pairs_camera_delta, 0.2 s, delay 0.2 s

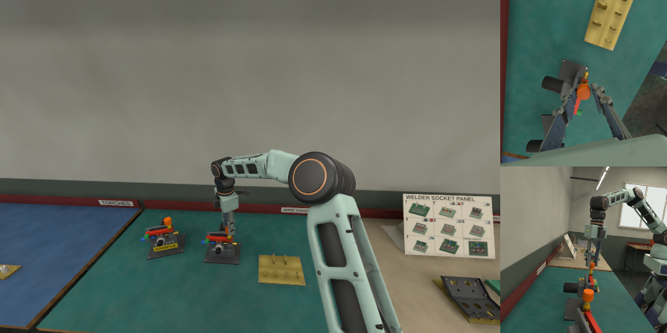R -90 255 705, 1 89 45, 49 39 -78, 37. Base. Camera 770, 0 -90 -44

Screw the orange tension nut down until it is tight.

position x=+0 y=+0 z=+0 rotation rx=-0.5 ry=-44.8 rz=-22.2 | base forward=+0 left=+0 turn_left=+0.0
